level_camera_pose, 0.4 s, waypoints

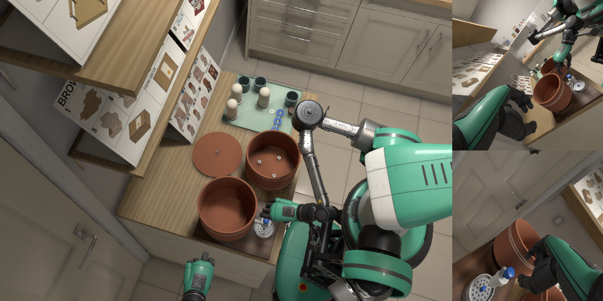R 148 1350 394, -31 92 24, -94 -33 6, 20, tips 15 22 124, 16 72 125, 6 43 74, -10 40 66, -21 39 60. L -69 1168 180, -10 95 29, -25 26 -93, 24, tips 15 -27 124, 24 -66 126, 7 -66 125, -10 -41 66, -22 -39 60. Base. Camera 1556, 0 90 43, 100 0 0
R537837348469592524406467506020t500500500i500500500m500500500r500500500l500500500 L483792295490595529475526407024t500500500i500500500m500500500r500500500l500500500 B500500500

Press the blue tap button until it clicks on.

R537835349468594511410466527020t500501500r500500499 Lm500499500r500500499
